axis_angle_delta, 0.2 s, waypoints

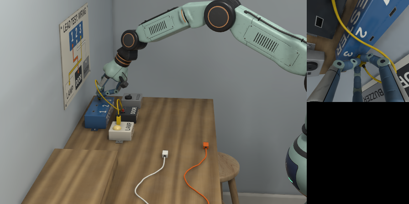R 705 -276 924, 50 -11 -86, 87 3 50, 5, tips 0 0 143, 15 7 145, -13 6 145. Base. Camera 384 1512 1557, 7 -94 -34, -100 -7 0

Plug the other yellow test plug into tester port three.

position: 0.0 0.0 0.0; rotation: 0.33 0.93 -0.18 0.6; gripper: 0.0; thumb: 0.0 0.7 -0.4; index: -1.6 -0.8 -0.9; middle: 1.5 -0.7 -0.8
base: 0.0 0.0 0.0
